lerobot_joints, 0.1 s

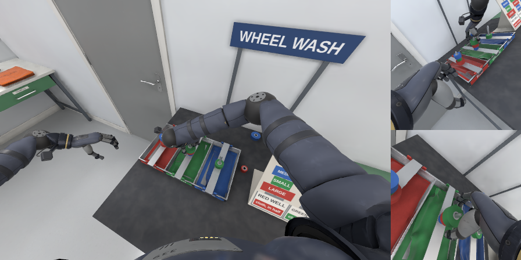R joints 82 5 -116 88 56 -91 131, 512 -36 113, -6 -8 -100, 76 -65 0, 75, tips 15 2 124, 24 91 125, 7 92 126, -10 41 62, -22 39 56. L joints 42 65 -55 75 130 -64 -69, 504 343 166, -10 -34 -93, -50 83 -25, 60, tips 15 -9 124, 21 -84 125, 4 -84 125, -13 -84 122, -27 -86 109. Torso joints 844. Base. Head -8 50. Camera 127 -10 711, 64 -9 -77, -14 -99 0
{"right_j1.pos": 82.3, "right_j2.pos": 5.3, "right_j3.pos": -116.2, "right_j4.pos": 87.7, "right_j5.pos": 56.5, "right_j6.pos": -91.0, "right_j7.pos": 130.8, "right_grip.pos": 78, "right_thumb_x.pos": 15.0, "right_thumb_y.pos": 2.0, "right_thumb_z.pos": 124.5, "right_index_x.pos": 24.0, "right_index_y.pos": 91.4, "right_index_z.pos": 125.4, "right_middle_x.pos": 6.7, "right_middle_y.pos": 91.6, "right_middle_z.pos": 125.6, "right_ring_x.pos": -9.8, "right_ring_y.pos": 40.7, "right_ring_z.pos": 62.4, "right_little_x.pos": -22.0, "right_little_y.pos": 39.3, "right_little_z.pos": 56.5, "left_j1.pos": 42.3, "left_j2.pos": 64.7, "left_j3.pos": -54.8, "left_j4.pos": 75.3, "left_j5.pos": 129.7, "left_j6.pos": -64.1, "left_j7.pos": -69.2, "left_grip.pos": 63, "left_thumb_x.pos": 14.6, "left_thumb_y.pos": -9.0, "left_thumb_z.pos": 124.0, "left_index_x.pos": 21.3, "left_index_y.pos": -84.2, "left_index_z.pos": 125.0, "left_middle_x.pos": 4.3, "left_middle_y.pos": -84.0, "left_middle_z.pos": 125.2, "left_ring_x.pos": -12.7, "left_ring_y.pos": -84.5, "left_ring_z.pos": 121.7, "left_little_x.pos": -27.1, "left_little_y.pos": -86.4, "left_little_z.pos": 108.7, "t1.pos": 844.0, "forward.pos": 0.0, "left.pos": 0.0, "turn_left.pos": 0.0, "pan.pos": -7.9, "tilt.pos": 50.0}

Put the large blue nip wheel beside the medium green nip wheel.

{"right_j1.pos": 82.1, "right_j2.pos": 5.2, "right_j3.pos": -116.4, "right_j4.pos": 87.4, "right_j5.pos": 56.3, "right_j6.pos": -90.8, "right_j7.pos": 130.9, "right_grip.pos": 78, "right_thumb_x.pos": 15.0, "right_thumb_y.pos": 1.9, "right_thumb_z.pos": 124.5, "right_index_x.pos": 24.0, "right_index_y.pos": 91.7, "right_index_z.pos": 125.4, "right_middle_x.pos": 6.7, "right_middle_y.pos": 91.8, "right_middle_z.pos": 125.6, "right_ring_x.pos": -9.8, "right_ring_y.pos": 40.7, "right_ring_z.pos": 64.1, "right_little_x.pos": -21.4, "right_little_y.pos": 39.5, "right_little_z.pos": 58.0, "left_j1.pos": 41.7, "left_j2.pos": 64.1, "left_j3.pos": -54.9, "left_j4.pos": 74.4, "left_j5.pos": 129.8, "left_j6.pos": -63.9, "left_j7.pos": -70.2, "left_grip.pos": 62, "left_thumb_x.pos": 14.6, "left_thumb_y.pos": -9.1, "left_thumb_z.pos": 124.0, "left_index_x.pos": 21.3, "left_index_y.pos": -84.3, "left_index_z.pos": 124.9, "left_middle_x.pos": 4.4, "left_middle_y.pos": -84.1, "left_middle_z.pos": 125.2, "left_ring_x.pos": -12.6, "left_ring_y.pos": -83.8, "left_ring_z.pos": 121.7, "left_little_x.pos": -27.1, "left_little_y.pos": -85.6, "left_little_z.pos": 109.3, "t1.pos": 852.2, "forward.pos": 0.2, "left.pos": 0.0, "turn_left.pos": 0.0, "pan.pos": -7.9, "tilt.pos": 50.0}
